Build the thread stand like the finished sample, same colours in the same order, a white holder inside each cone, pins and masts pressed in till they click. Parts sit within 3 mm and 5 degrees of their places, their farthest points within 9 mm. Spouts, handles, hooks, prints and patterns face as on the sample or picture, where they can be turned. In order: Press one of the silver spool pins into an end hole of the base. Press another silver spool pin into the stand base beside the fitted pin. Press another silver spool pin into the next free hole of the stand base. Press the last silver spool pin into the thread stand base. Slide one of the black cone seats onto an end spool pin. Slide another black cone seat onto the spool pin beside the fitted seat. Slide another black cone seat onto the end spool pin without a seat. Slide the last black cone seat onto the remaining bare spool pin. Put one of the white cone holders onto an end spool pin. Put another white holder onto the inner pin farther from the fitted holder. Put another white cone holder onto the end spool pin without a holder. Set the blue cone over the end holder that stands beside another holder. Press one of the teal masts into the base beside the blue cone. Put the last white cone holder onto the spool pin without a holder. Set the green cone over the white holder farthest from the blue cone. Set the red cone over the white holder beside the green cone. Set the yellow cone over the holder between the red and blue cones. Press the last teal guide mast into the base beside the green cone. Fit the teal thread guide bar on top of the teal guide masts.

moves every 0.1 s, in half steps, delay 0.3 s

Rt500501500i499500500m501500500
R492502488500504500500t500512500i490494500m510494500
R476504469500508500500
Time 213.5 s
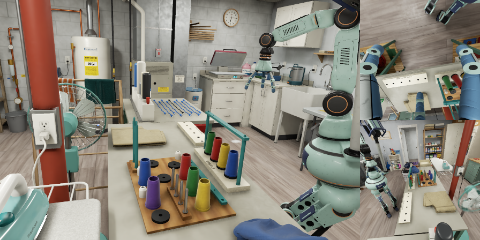C517 R617542583500600500456500410142t500418647i571541647m429541647e684453532

R460506448500512500500t500510499i491495499m509495499
R448508434500518500500t500507499i491495499m509495499
R441510424500520500500t500506500i490495500m510495500
R439510418498520501500t500505500i490494500m510494500
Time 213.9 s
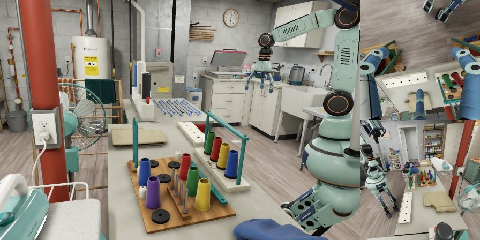C517 R612543576500600501451500413123t500430647i560535647m440535647e683453532

R439510418498522501500t500506500i489494500m511494500
R436510417498522501500t500507500i490494500m510494500
R436510417498522501500t500508500i490494500m510494500
R436510417498522501500t500509500i490494500m510494500
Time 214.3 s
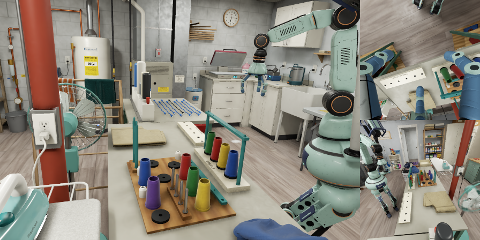C517 R599545559500600501438501422099t500438646i548528647m452528647e679454534

R436510417499522503500t500509500i490494500m510494500
R436510417499522503500t500509500i490494500m510494500
R442508426498518501500t500511500i490494500m510494500
R450508437498516501500t500512500i489494500m511494500
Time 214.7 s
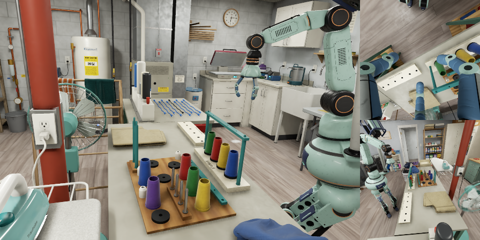C517 R584548538500600501424501435070t500450646i534520647m466520647e668456534

R468506462498510501500t500512500i489494500m511494500
R488502484498504501500t500512500i494496500m506496500
Rt500512500i495497500m505497500
Rt500512500i497498500m503498500
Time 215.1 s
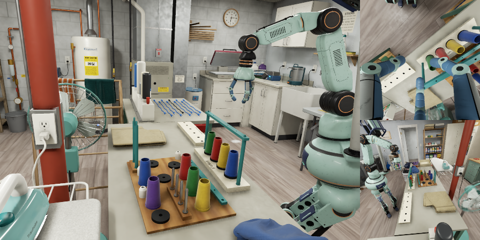C517 R575549526501600501418501442044t500463647i523514647m477514647e658460532

Rt500505498i491495496m509495496
Rt500499500i499499500m501499500
Rt500508497i490494495m510494495 B503501503
Rt500523490i477486484m523486484 B510503512
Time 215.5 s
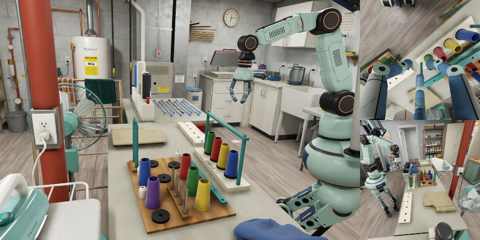C517 R575549526500600500418500443025t500477646i517510646m483510646e658460532

Rt500533480i464480468m536480468 B519506525
Rt500493504i511507506m489507506 B528509537
B537512548
Ri513509507m487509507 B544514556
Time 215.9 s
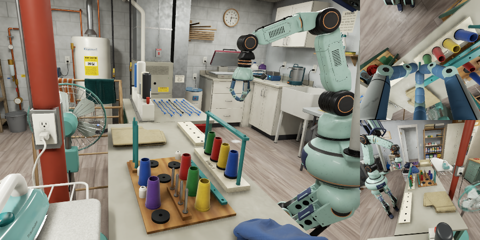C517 R572549522500600500420500440000t500491640i505501639m494500639e654460531

Rm493504503 B549516563
Ri502502501 B553519569
B557520574
B558521576
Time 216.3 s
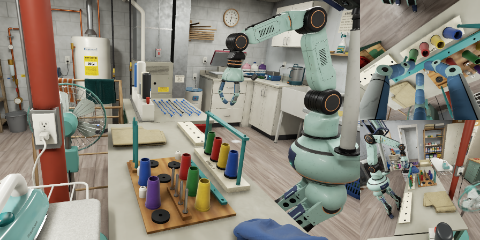C517 R553549502500600500434500425024t500480646i518510646m482510646e635460528

B557520574
B555520573
B551518568
B546516561
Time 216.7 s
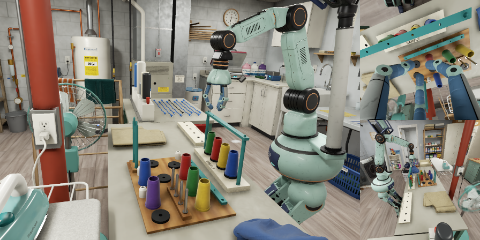C517 R535549473500600500453500412025t500480646i518511647m482510647e610460517

B541514554
B535511545
B527508534
B517505522
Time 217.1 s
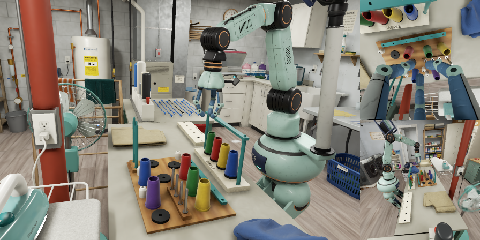C517 R527549448500600500469500405025t500480646i518511647m482510647e592460504

B507502510
hold
hold
hold
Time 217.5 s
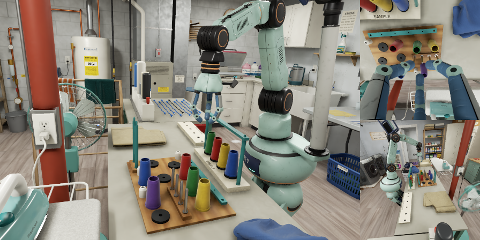C517 R526549440500600500475500403025t500480646i518511647m482510647e585460499

hold
hold
hold
R498484501
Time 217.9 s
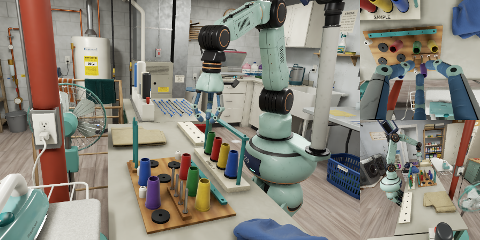C517 R526549441500600500475500403025t500480646i518511647m482510647e586460499

R496470500
R485484501500496500500
R472510502500494500500
R460538504500492500500
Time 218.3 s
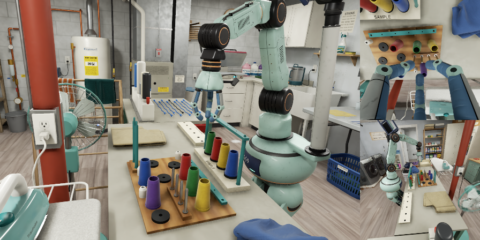C517 R526546441500600500475500403025t500480646i518511647m482510647e586459499

R453558505500490500500
R448574503500490500500
R444582504500490500500
R445590506501488502500
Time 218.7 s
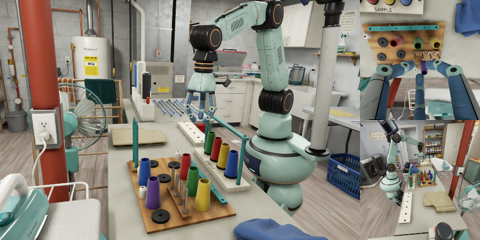C517 R518553441500600500481500402025t500480646i518511647m482510647e580463496

R449588504499490503500
R457588503498492501500
R466586503498492501500
R480570501
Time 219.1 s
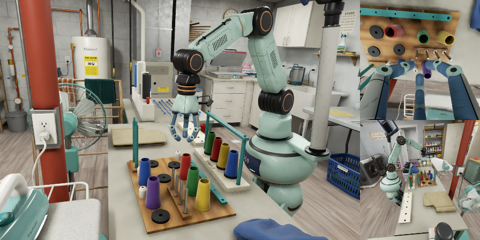C517 R506572442500600500489500401025t500480646i518511647m482510647e568471489

R492550502501498502500
R498528501
hold
R502500499
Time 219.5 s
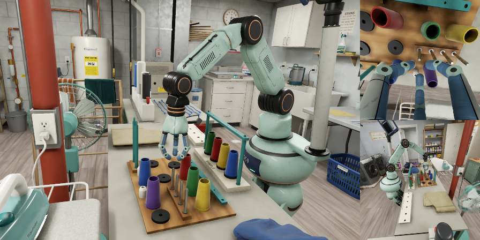C517 R500588443500600500493500400025t500480646i518511647m482510647e560478485

hold
hold
hold
R500520500
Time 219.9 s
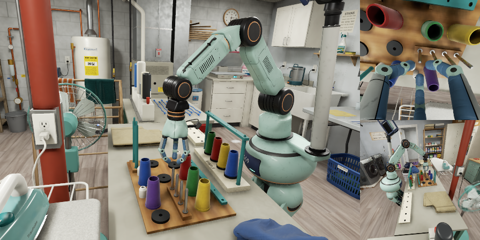C517 R501589443500600500493500400025t500480646i518511647m482510647e560478485

R500540500
R498558501
R498566501
R500568500
R500566500t500504500i496497500m505498500
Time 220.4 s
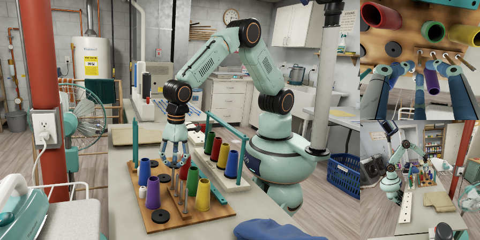C517 R500597443500600500493500400025t500480646i518511647m482510647e557481483

R499552498
R500536500t500505500i496497500m505498500
R500518500t500505500i495497500m505497500
Rt500504500i495497500m505497500
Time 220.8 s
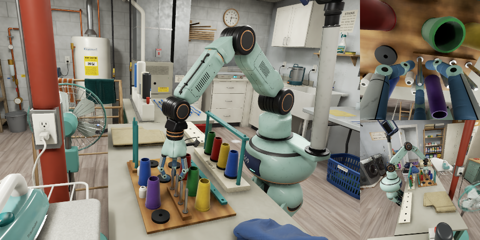C517 R500611443500600500493500400019t500482646i515509647m485509647e552488480

R500500500t500505500i495497500m505497500
Rt500504500i495497499m505497499
Rt500501499i497498498m503498498
Rt500504497i493496495m507496495
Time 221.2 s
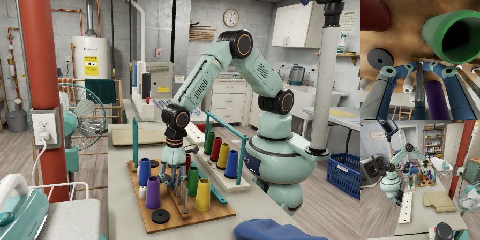C517 R500613443500600500493500400008t500488647i510506647m490506647e552490479

R500496500t500508496i489494493m511493493
R500476500t500510495i488493492m512493492
R499452507i488494493m512493493
R499440525
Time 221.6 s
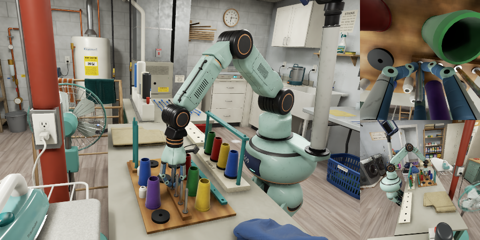C517 R500613443500600500493500400006t500488646i509505646m491505646e552489479

R496442546500502500500
R493448574500504500500
R494458594
R498466603500504500500
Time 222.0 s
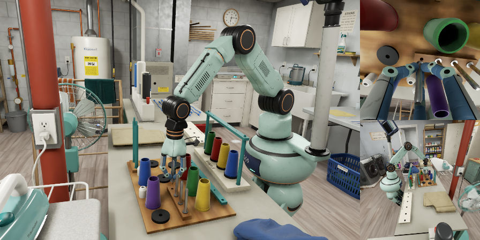C517 R500601448500600500492500400005t500489646i509505646m491505646e556482485

R500472606
R502480606502504499500
R505484608502504499500
R510486608502504499500
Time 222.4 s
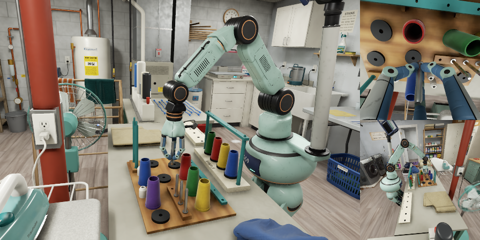C517 R499593470499600499490499401005t500489646i509505646m491505646e560474497

R514488609502504499500
R517490605502504499500
R520490608502504499500
R524492606500504500500
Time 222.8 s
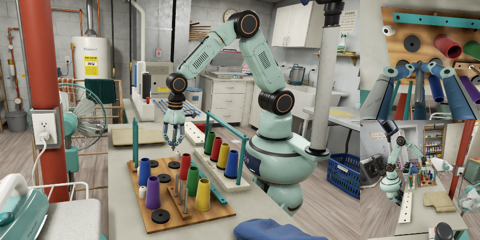C517 R500590494500600500487500401005t500489646i509505646m491505646e564468507

R528492604500504500500
R529492603502504499500
R534492603502504499500
R538496602502504499500
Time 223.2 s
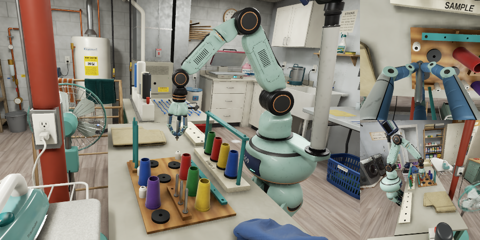C517 R504588515500600499484499401005t500489646i509505646m491505646e569465515

R541496600
R545498598502504499500i489493494m511493493
R547502599
R549508594502504499500
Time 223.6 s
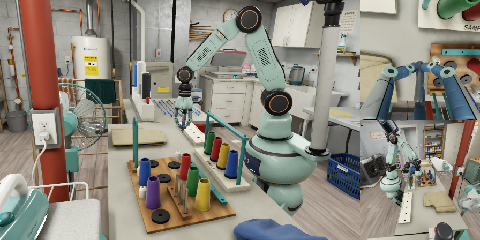C517 R513587541500600499481499402005t500489646i509505646m491505646e573463522

R553512592502504499500
R555522591502504499500
R554532585502504499500
R546546569
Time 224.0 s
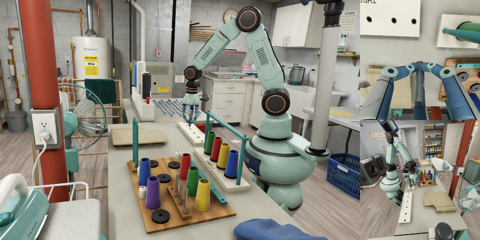C517 R522588560500600499478499402005t500489646i509505646m491505646e575462530

R535556550502502499500
R520556528
R510550511
R504530503
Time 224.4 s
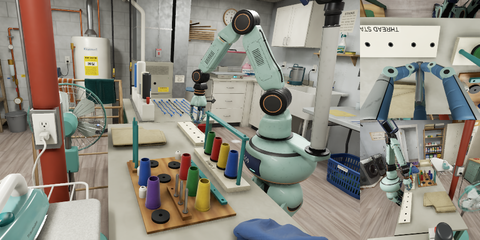C517 R534596577500600499476499403005t500489646i509505646m491505646e572466540

hold
hold
hold
R499516503
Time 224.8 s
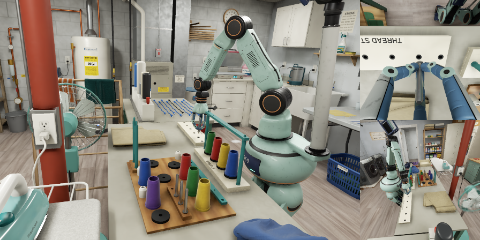C517 R536605580500600500476500403005t500489646i509505646m491505646e568469543

R498530505
R499526503
R500516500
R502512499
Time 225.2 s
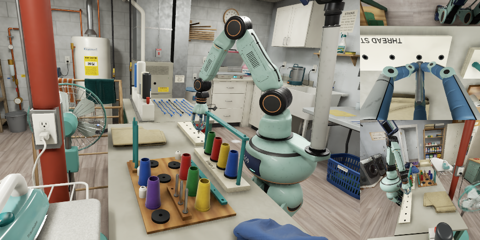C517 R536607580500600500476500403005t500489646i509505646m491505646e566471545

R500512500
hold
hold
hold
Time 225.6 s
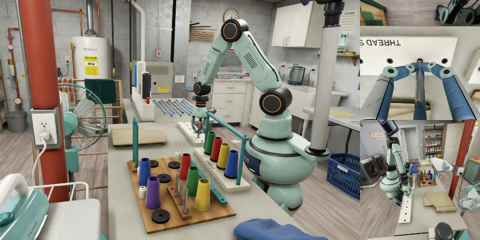C517 R535611580500600500476500403005t500489646i509505646m492505646e564473547

R500506500
R500512500
R500516500
R500518500m510493494
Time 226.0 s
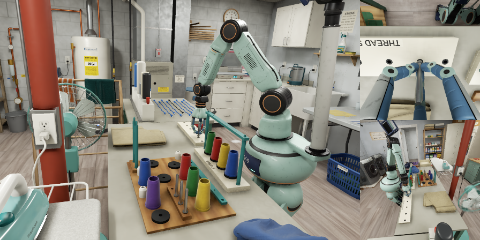C517 R535611580500600500476500403005t500489646i509505646m492505646e564473547

R499518498
R499522498
R502524499
R502524499
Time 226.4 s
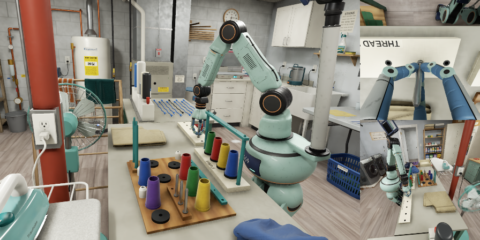C517 R535613580500600500476500403004t500489646i508505646m492505646e563474548

R502524499
R500524500t500509496i489493494m512494494
R498518501
hold
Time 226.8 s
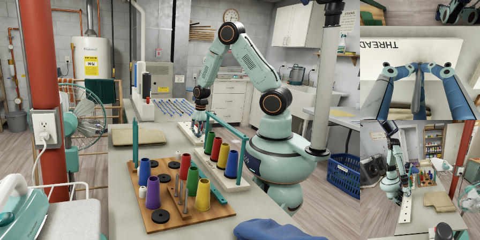C517 R536616580500600500476500403004t500489646i508505645m492504645e561476549

hold
R500506500
R500496500t500507497i491495496m509495496
R500496500499504498500t500502499i497498498m503498498
R500498500500506500500t500499499i500500499m499500499
Rt500498499i502501499m498501499
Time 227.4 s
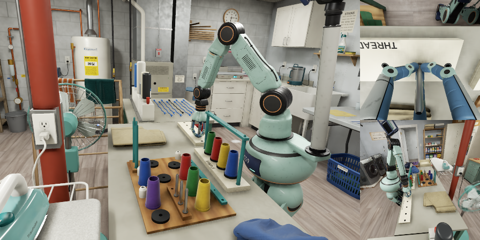C517 R535616580500600500476500403005t500488646i508505646m492505646e562475548

hold
Rt500499500
hold
R500496500t500497500i504502500m496502500
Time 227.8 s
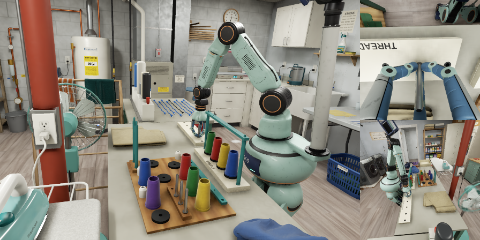C517 R535615580500600500473500404010t500486646i511506645m490506645e562475548

R500474500t500497501i504502501m495503501
R500448500t500497501i504502501
R502422499
R501402497
R495400489i501501500
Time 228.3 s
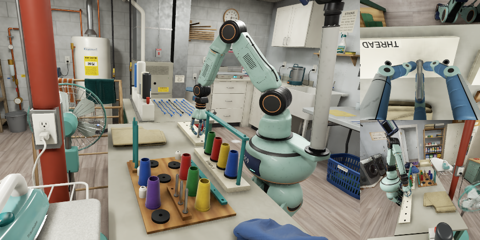C517 R535609580500600500473500404017t500483646i514508646m486508646e565472546

R486406480499496498500t500498500i503502500m497502500
R472422460499492498500
R461440441500490500500t500498500
R452458423500488500500
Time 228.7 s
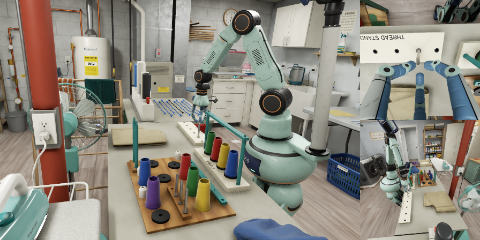C517 R533586577500600500475500403022t500481647i517510646m484509646e577462535

R449476411497486499500
R448490405497486499500
R449498402498486501500
R453502401498486501500
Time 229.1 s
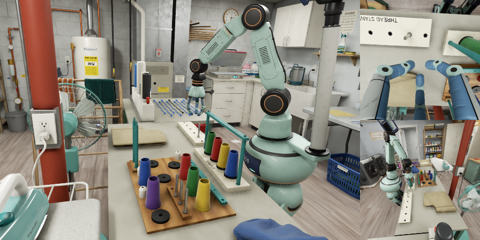C517 R524578561500600501483501401025t500480647i518510646m482510646e582459526

R456504399498484501500
R459504400498484501500
R462504398498486501500
R465504395498486501500
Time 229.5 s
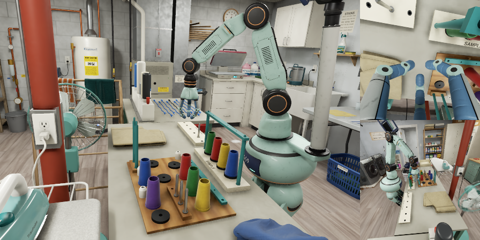C517 R513578536500600501496501400025t500480647i518510646m482510646e579460520

R468504396498486501500
R472506396498486501500
R475506392498484501500
R479504390498484501500
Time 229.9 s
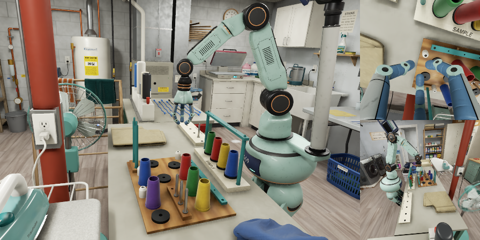C517 R506578513500600501507501400025t500480647i518510646m482510646e575461515

R481504391498486501500
R487504393497486499500
R489504390497484499500
R491506389498484501500
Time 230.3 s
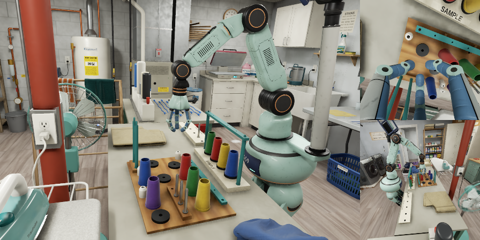C517 R502579489500600501518501402025t500480647i518510646m482510646e571464507

R495508392498486501500
R501508391498486501500
R504510392498484501500
R505512394498486501500
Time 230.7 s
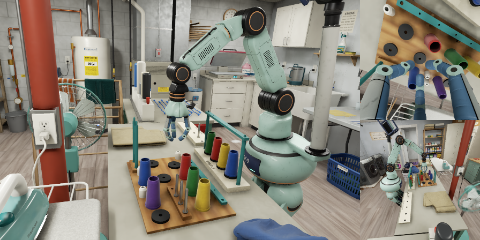C517 R501580467500600501528501404025t500480647i518510646m482510646e567469498

R508516392500486500500
R511522406499486498500
R509528425497490499500
R505532455498494501500
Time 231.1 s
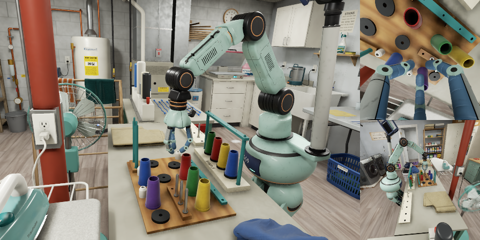C517 R502583443500600501538501408025t500480647i518510646m482510646e563475487

R504534480
R500522496
R500508500
hold
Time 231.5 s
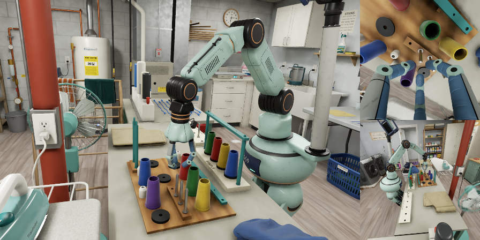C517 R504590432500600501543501410025t500480647i518510646m482510646e561481480

hold
R500526500
R500556500
R497576499
R498582501t500505500i496498500m504498500
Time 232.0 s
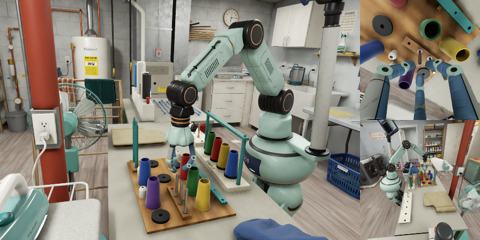C517 R504593432500600500543500410025t500480647i518510646m482510646e560482479

R501572502
R502552499t500505500i496498500m504498500
R500526500t500505500i496498500m504498500
R500508500t500505500i496498500m504498500
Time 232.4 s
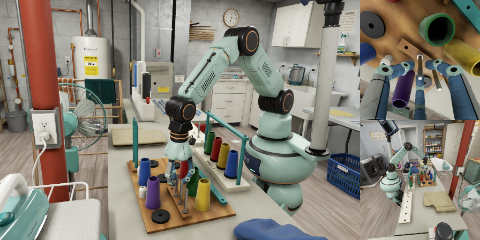C517 R504610432500600500543500410019t500483647i516509646m484509646e554490475

Rt500505500i496498500m504498500
Rt500506500i496497500m504497500
Rt500501500i496497500m504497500
Rt500503499i498498499m502498499
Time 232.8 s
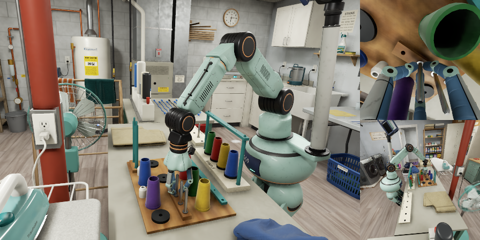C517 R504613432500600500543500410010t500488647i512507646m488507646e553491474

R500496500t500507496i493496496m507496496
R500476500t500511494i489494493m511494493
R500450504t500511494i488493492m512493492
R497434521500502500500
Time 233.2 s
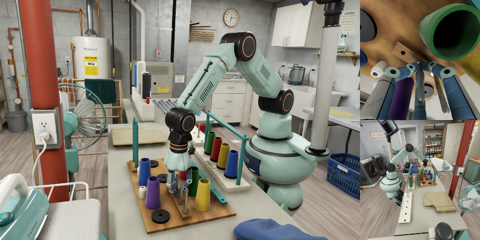C517 R504613432500600500543500410007t500490648i510506647m490506647e554491474

R491430542500506500500
R488440568500508500500m511494493
R486450591500510500500
R485464603500512500500
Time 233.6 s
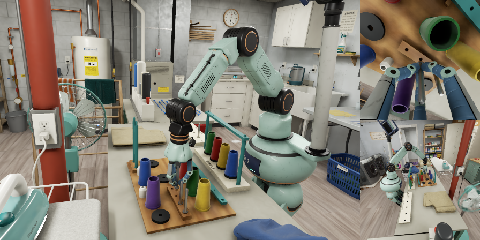C517 R503600437500600500541500409005t500491647i510506646m491505646e557483479

R486474606502512499500
R490482609502512499500
R492488608502512499500
R495492611500514500500
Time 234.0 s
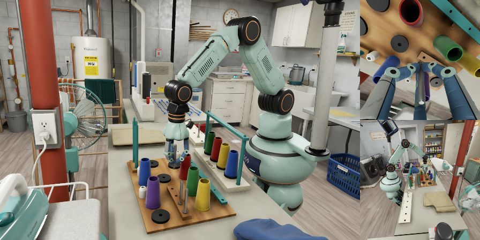C517 R500592455499600499535500406005t500491647i510506646m491506646e560475492

R498496612500514500500
R502498610502512499500
R505500608502512499500
R507500607502514499500
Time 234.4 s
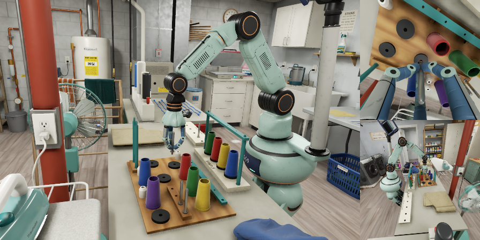C517 R498589483500600499524499403005t500491647i510506646m491506646e563470503

R511500610502514499500
R513502611502512499500
R516502608502512499500
R520502608502514499500
